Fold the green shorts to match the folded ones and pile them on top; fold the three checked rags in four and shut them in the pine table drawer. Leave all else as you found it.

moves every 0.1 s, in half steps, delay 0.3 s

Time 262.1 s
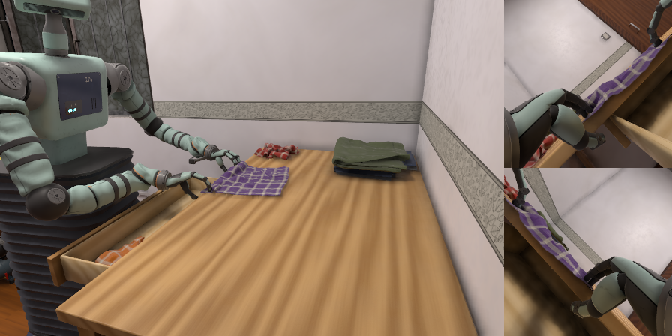C518 R458596484569572490571430489040t513514604i517566605m504566606e375573425 L478596540554573457439568540039t513486604i518435605m503433606e384564611

R501494498502500505500t500509498i500492499m500495499e508494497 L499494497502500505500t499502501i500501500m500501500
R501494498t500502500i500497500m500496500 L499492497503500504500t500497500i500505500m500505500e522478513
R500494500500500504500t500502500i500496500m500496500 L499492497503500504500t500497500
R500494500500500504500t500500501i500497500m500496500 L500492496t500496500i500505500m500505500
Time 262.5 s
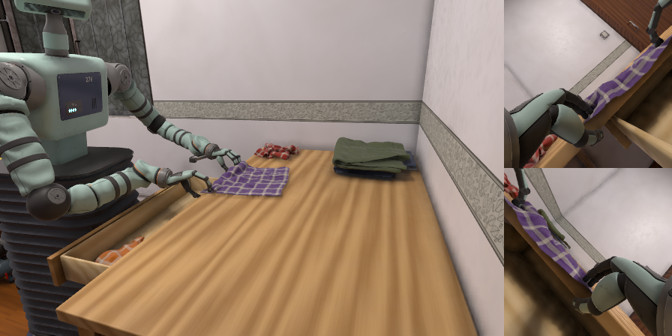C518 R458595484566574491573433489032t513519604i518563605m504563605e375573425 L478595539552574458438567541031t513481604i518438605m504436605e387561613

R500494500m500496501 L499492497501500503500t500496500i500505500m500505500
R498492499t500502500i500496500m500496500 Lt500497500i500505500m500505500
R496494500501500498500t500503500m500495500 L496494500499502497500t500497500i500505500m500505500
R495494502500500496500t500503500i500495500m500494499 L494494499498502495500t500497500i500506500m500505500
